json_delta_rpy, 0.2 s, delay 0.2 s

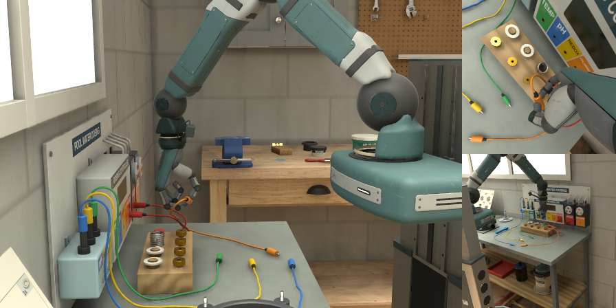R 405 -270 132, -62 2 -78, 78 1 -62, 3, tips 18 34 106, 18 59 107, 6 45 63. Base. Camera 595 979 463, -22 -96 -17, -97 22 0

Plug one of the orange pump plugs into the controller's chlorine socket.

{"arm": {"position": {"x": 10.2, "y": -3.4, "z": -0.9}, "rotation": {"roll": -2.6, "pitch": -1.6, "yaw": 12.4}, "grip": 0.00}}
